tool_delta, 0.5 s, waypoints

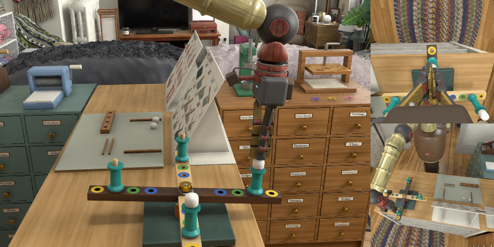R 163 397 834, -7 100 -1, 6 0 -100, 0. Base. Camera 574, 0 37 93, 100 1 0

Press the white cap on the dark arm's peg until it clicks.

R496499518500499500501 B500500500
